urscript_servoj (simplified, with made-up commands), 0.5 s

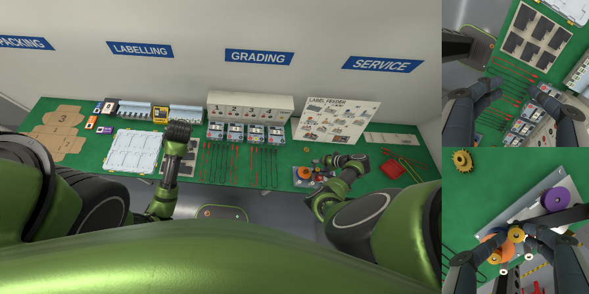R joints 50 19 59 38 -91 69, 432 -535 93, 0 0 -100, -54 -84 0, 26, tips 0 -23 144, 12 20 146, -12 22 146. L joints -10 -11 131 -20 -85 -153, 423 199 310, 0 0 -100, 93 37 0, 38, tips 0 28 145, 12 -27 147, -12 -27 147. Torso joints 827. Base. Camera 93 4 1010, 42 4 -91, 10 -100 0
right: servoj([0.8740, 0.3337, 1.0221, 0.6609, -1.5905, 1.1956])
right: rq_move(201)
right: set_thumb([0.000, -0.023, 0.144])
right: set_index([0.012, 0.020, 0.146])
right: set_middle([-0.012, 0.022, 0.146])
left: servoj([-0.1674, -0.1941, 2.2945, -0.3412, -1.4822, -2.6732])
left: rq_move(178)
left: set_thumb([0.000, 0.028, 0.145])
left: set_index([0.012, -0.027, 0.147])
left: set_middle([-0.012, -0.027, 0.147])
set_torso([0.827])
set_base([0.000, 0.000, 0.0000])

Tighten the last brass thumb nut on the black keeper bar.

right: servoj([0.7843, 0.5443, 0.6752, 0.2402, -1.8800, 0.3586])
right: rq_move(205)
right: set_thumb([0.000, -0.022, 0.145])
right: set_index([0.012, 0.019, 0.146])
right: set_middle([-0.012, 0.021, 0.146])
left: servoj([-0.1674, -0.1957, 2.2968, -0.3414, -1.4825, -2.6734])
left: rq_move(177)
set_base([0.000, 0.000, -0.0001])
